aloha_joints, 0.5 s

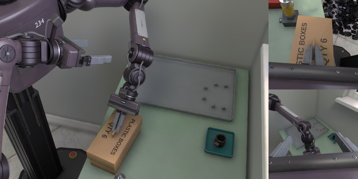R joints 61 26 -26 144 -84 -11 -72, 327 64 478, 29 86 -42, 96 -26 13, 110. L joints 39 66 -69 120 -41 0 -133, 367 87 115, 9 -69 -72, -99 -16 3, 5. Torso joints 848. Base. Camera 832 -454 1052, -40 57 -72, 82 58 0
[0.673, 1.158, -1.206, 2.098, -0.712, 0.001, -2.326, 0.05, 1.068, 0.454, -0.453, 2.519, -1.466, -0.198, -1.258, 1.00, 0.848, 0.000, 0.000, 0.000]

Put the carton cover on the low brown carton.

[0.638, 1.163, -1.221, 2.086, -0.650, -0.007, -2.386, 0.18, 1.068, 0.454, -0.453, 2.518, -1.466, -0.198, -1.259, 1.00, 0.848, 0.000, 0.000, 0.000]
